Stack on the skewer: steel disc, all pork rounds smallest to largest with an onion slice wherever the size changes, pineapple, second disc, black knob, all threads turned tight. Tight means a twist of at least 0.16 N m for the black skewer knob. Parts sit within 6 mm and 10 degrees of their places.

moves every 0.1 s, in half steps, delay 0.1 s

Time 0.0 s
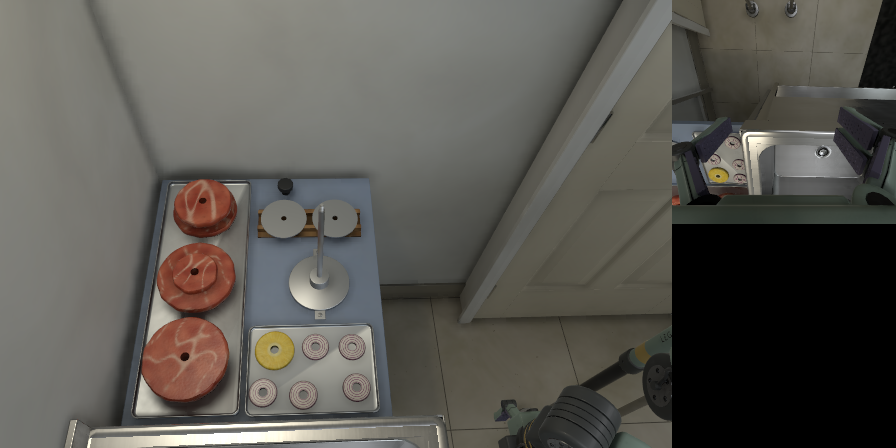C558 R570717281500600500507500400120e641680230

hold
R500494500
R500480500e500482500
R500466500e500464500
R500458500e500456500
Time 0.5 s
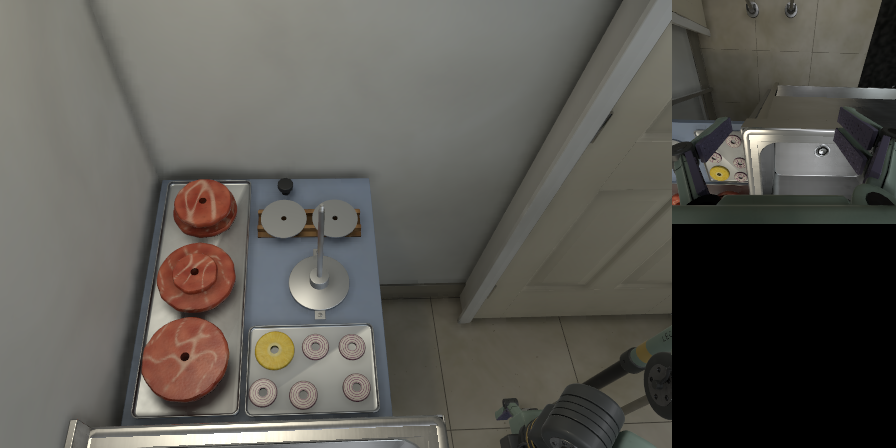C558 R570713281500600500507500400120e641676230

R500462500e500460498
R500472500e500470498
hold
hold
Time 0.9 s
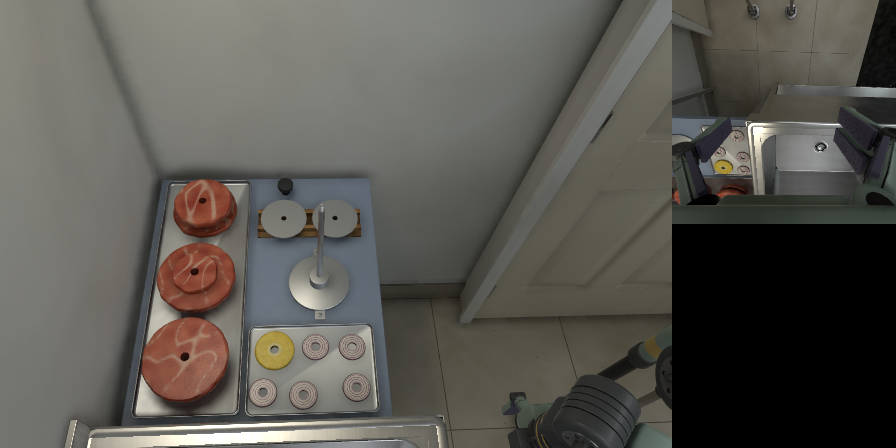C558 R570707281500600500507500400120e641669230

hold
hold
hold
hold
Re489516494
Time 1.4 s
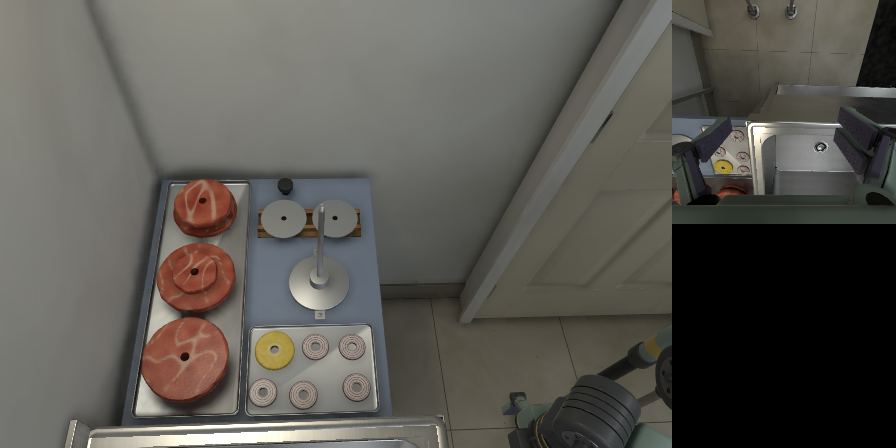C558 R570707281500600500507500400120e641669230

Re482528490
hold
hold
hold
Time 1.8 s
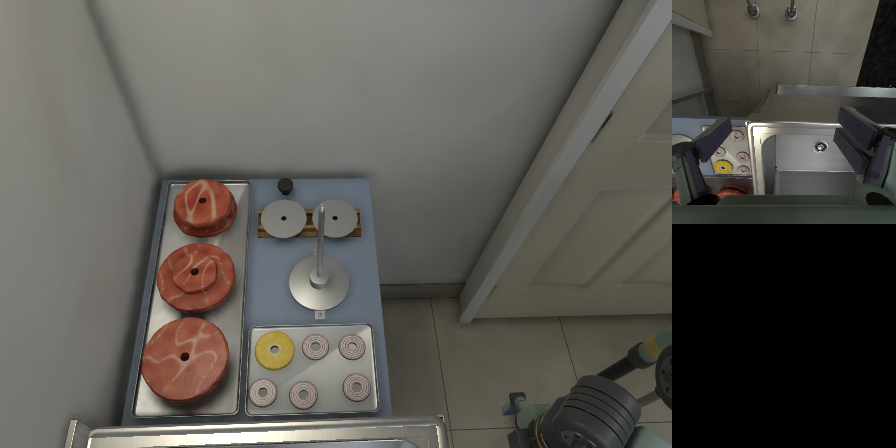C558 R570707281500600500507500400120e639673229

B500500498
B503502492
B506506482
B510509471
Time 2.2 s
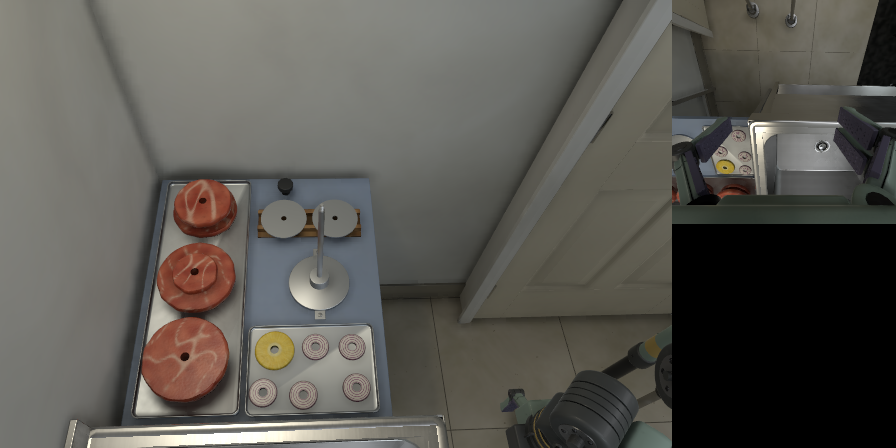C558 R568707284500600500504500400120e635673230

B513511461
B516514451
B519516443
B522518437
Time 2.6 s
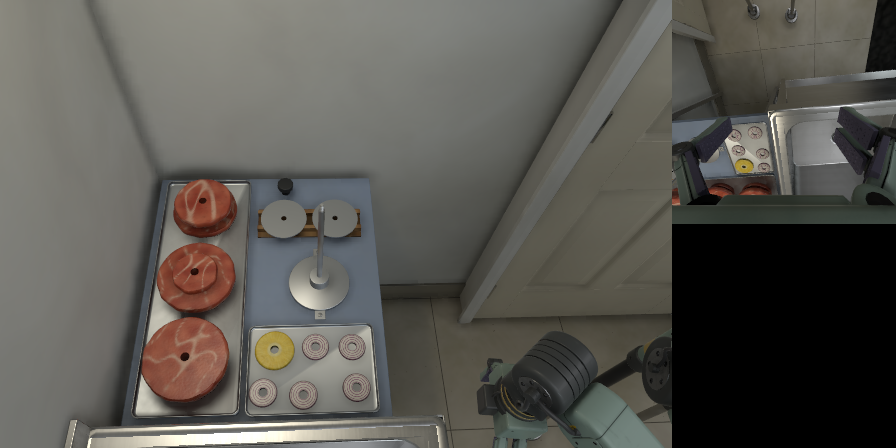C558 R560707296500600500492500400120e623673233

B524519431
B525520426
B525520426
B526521424
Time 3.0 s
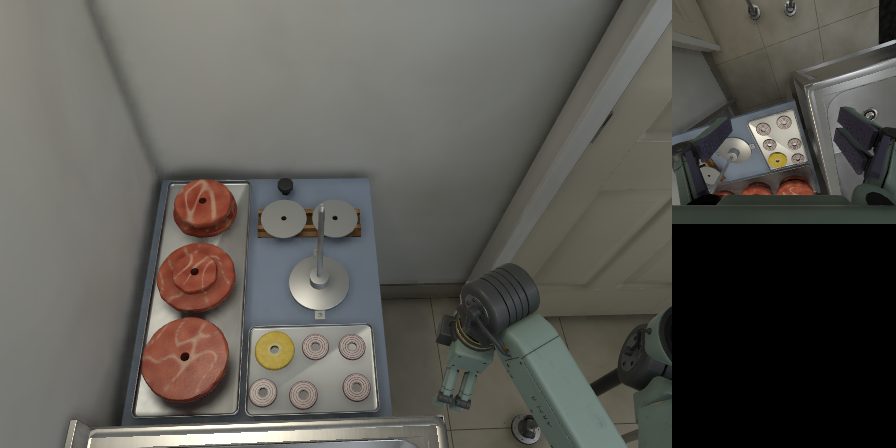C558 R548707323500600500468500405120e591673248

B525520426
B525520428
B524519431
B521517438
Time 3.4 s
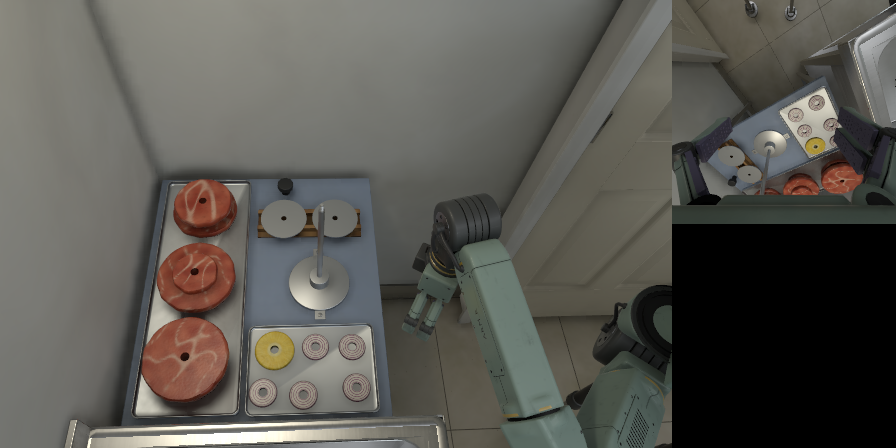C558 R543707349500600500448500414120e569673267

B518515444
B515513453
B513511462
B509508473
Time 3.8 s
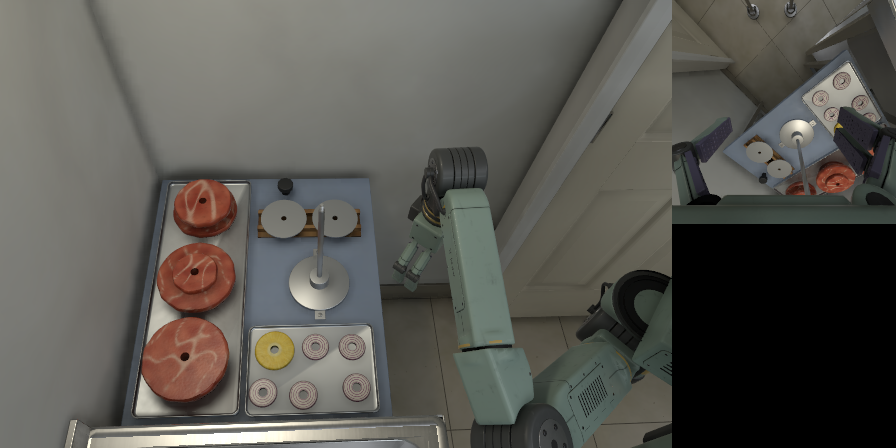C558 R543707367500600500436500423120e556673282

B506505483
hold
hold
hold
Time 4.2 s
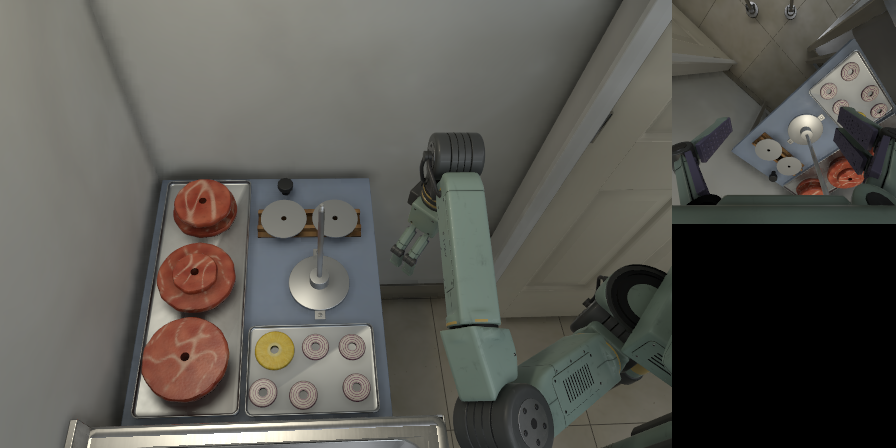C558 R543707371500600500434500425120e554673285

hold
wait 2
R502498502
R503494507502500500500
R505488515504500503500e495500507
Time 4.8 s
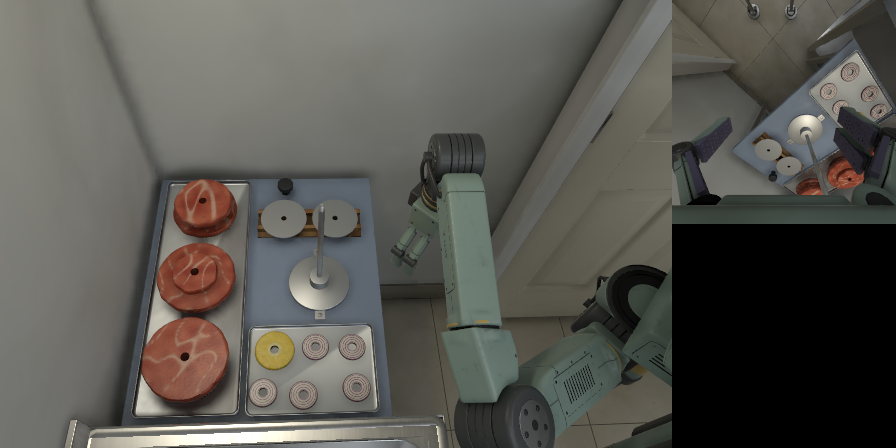C558 R543707371500600500434500425120e554673286

R509480524505502503500e486504518
R514474531507502504500e484504521
R517468538512502502500e483504525
R522462543514502503500e482502529
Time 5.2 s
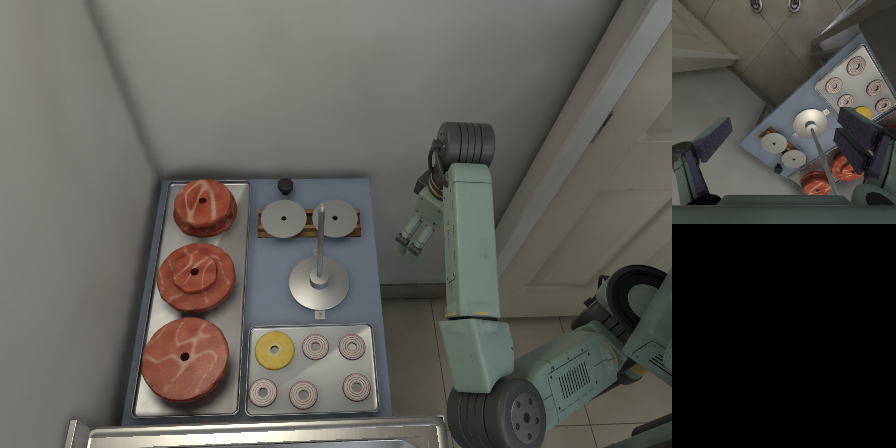C558 R546702377497600505433502426120e551673290

R527456546516502503500e481502535
R536448552518504504500e477504542
R542442553518504502500e474506548
R550434555523504498500e475504554
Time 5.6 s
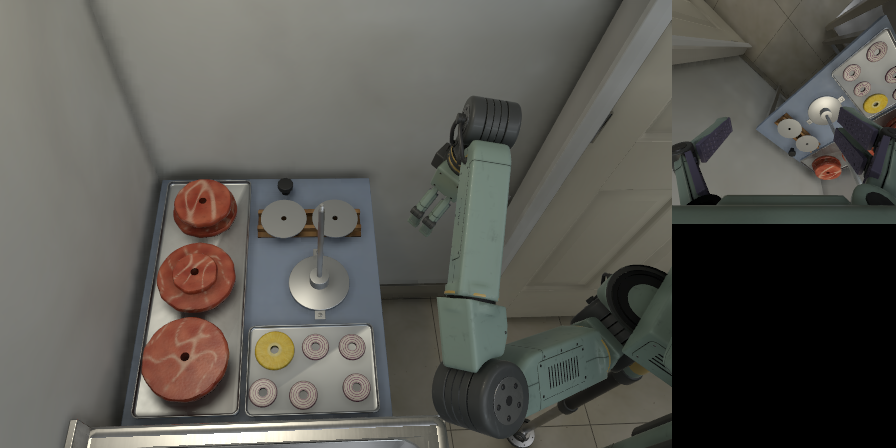C558 R553691388495598517431509428120e546674299

R557430552525504497500e474508558
R564426547525506495500e475508562
R571420543526506491500e478506569
R576416536529508487500e479510573
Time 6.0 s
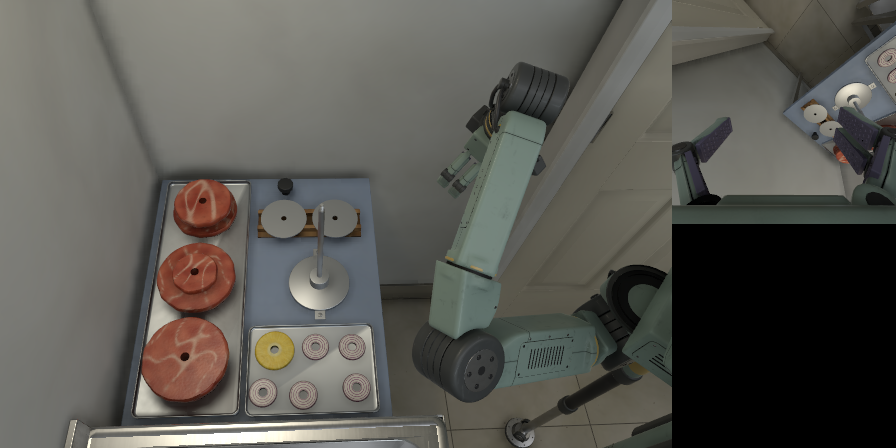C558 R566675399499594535429524434120e541674313

R582412527530510484500e480514580
R583410515529510479500e485512585
R583408502528510473500e491510588
R582408490527514469500e494514593
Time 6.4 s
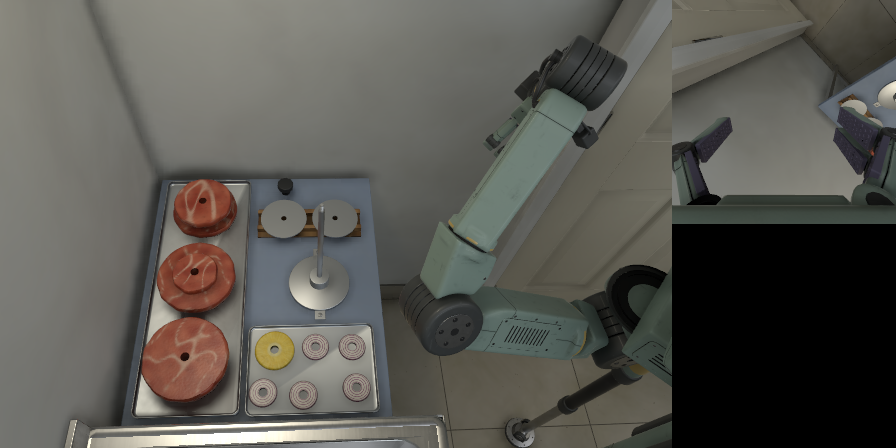C558 R581658403511585552429543444120e539676326

R574412478523516466500e499516596
R570412467522518460500e506518603
R555418458519520457500e513518600
R543422447513524454500e519518600
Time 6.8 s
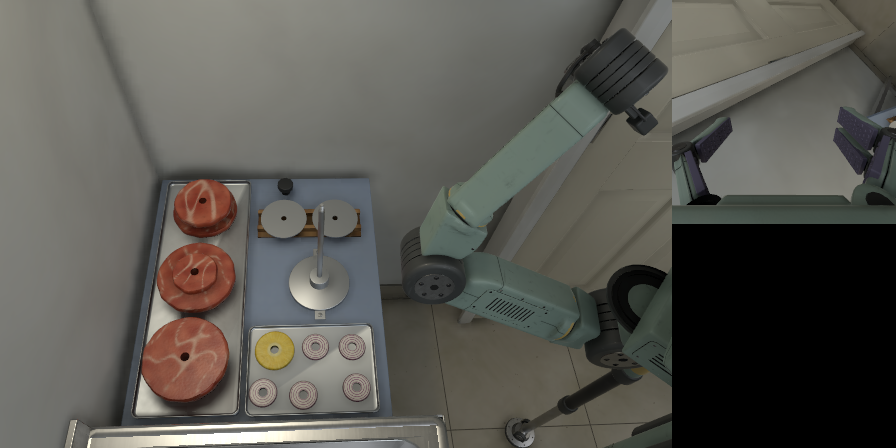C558 R600636397541565564441573464120e539679352

R530426443508528451500e528518606
R514436442504530450500e534518603
R502444441498532451500e543516600
R491452441495536452500e552514598
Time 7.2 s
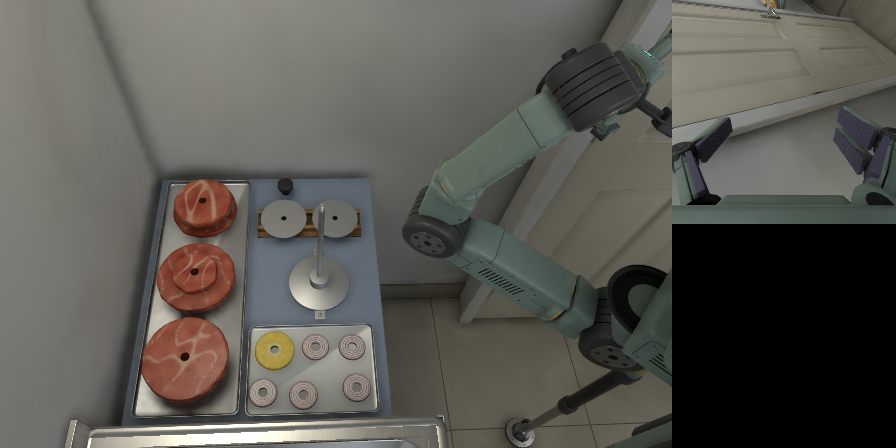C558 R605620384573540555467592478120e547683374

R487458440493542456500e560510596
R482464439490546459500e569502591
R479472443490548467500e575492582
R477478440491550472500e581484573
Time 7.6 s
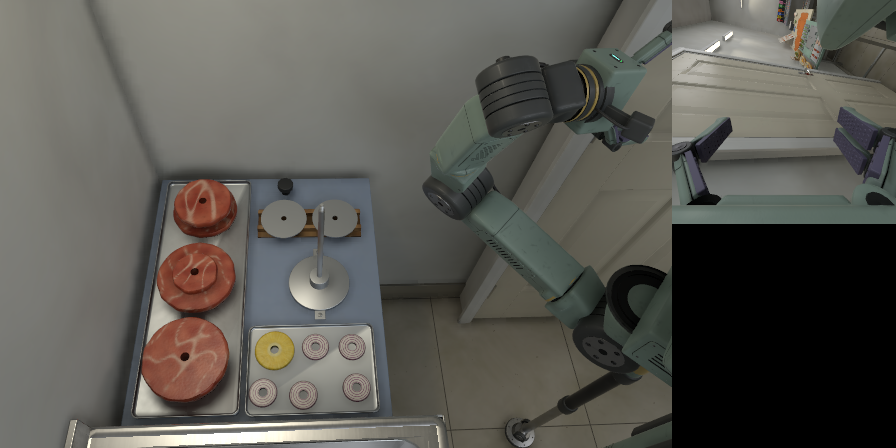C558 R601611371595515526491597478120e561683394

R475482440493554476500e589478567
R468488445494556480500e591474557
R459494451493558484500e594472549
R453502460495556487500e596468540
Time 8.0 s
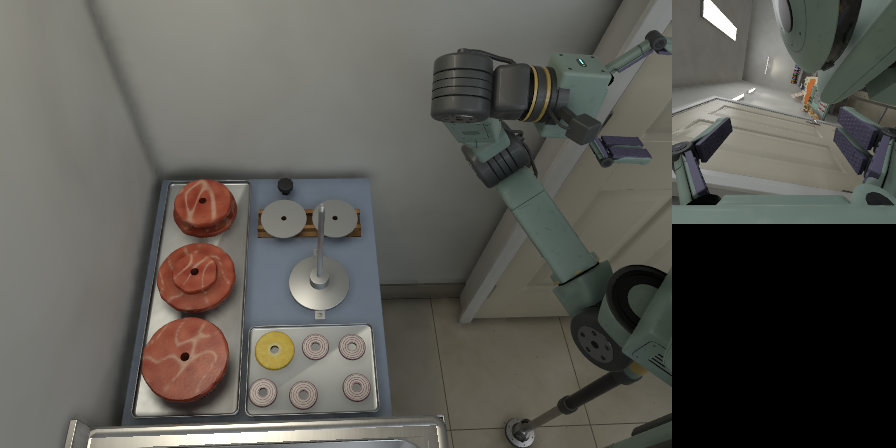C558 R594608359599498486498597475120e580678406

R448510473494556489500e597470534
R444516487494556491500e595474527
R441520498495556493500e592476520
R445524509497554493500e589476512
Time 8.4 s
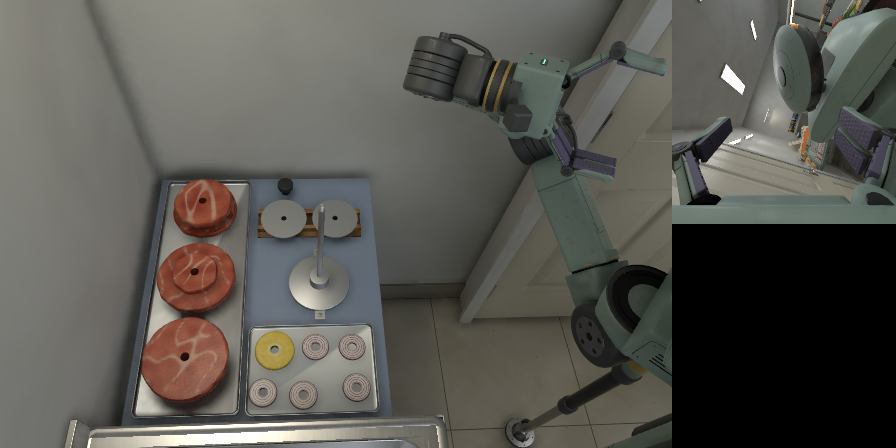C558 R582611354584488447495596471120e600672412

R449528520497552495500e586478507
R453528529498548498500e577480501
R458530535500546498500e572480498
R465532540500544500500e568482495
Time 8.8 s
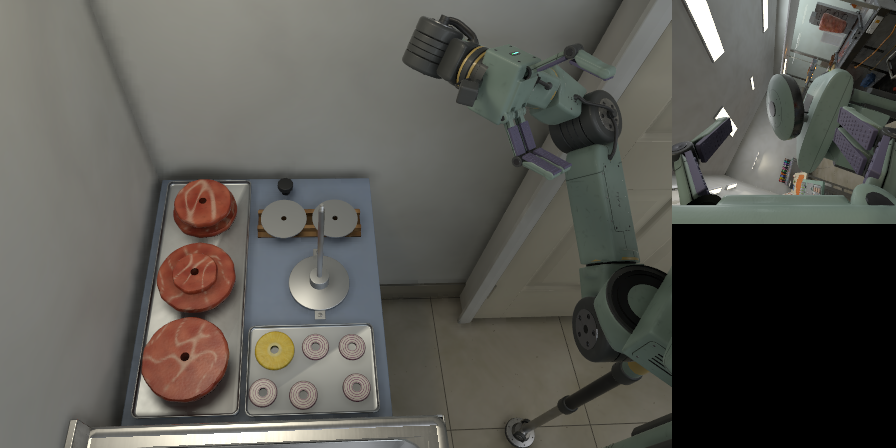C558 R571617360558484420487595472120e618668413

R471532545500540500500e563482492
R476530546502536500500e555484491
R483528545502534500500e551486490
R488526540502530500500e545488489
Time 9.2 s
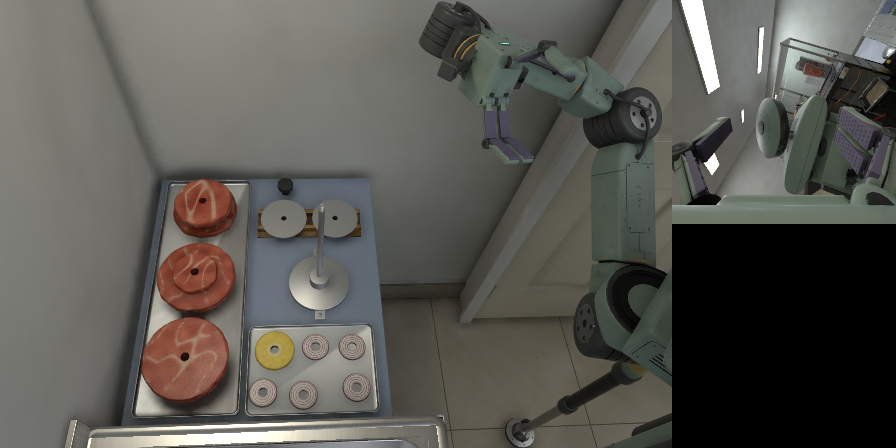C558 R566623368534484407480595476120e628665412

R493522537502526498500e537490489
R495518534502520498500e529490489
R496518530502518500500e524492491
R498514522502514500500e520494494
